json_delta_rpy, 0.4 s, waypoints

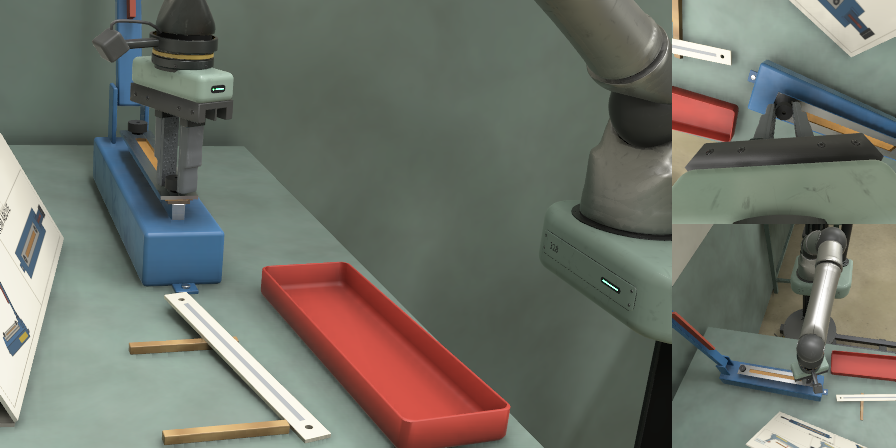R 690 85 104, 0 0 -100, 48 -88 0, 24. Camera 916 1164 422, -34 -89 -31, -94 33 9

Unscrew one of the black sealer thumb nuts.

{"arm": {"position": {"x": 0.0, "y": -0.1, "z": 3.0}, "rotation": {"roll": 0.0, "pitch": 0.0, "yaw": 6.0}, "grip": 0.01}}
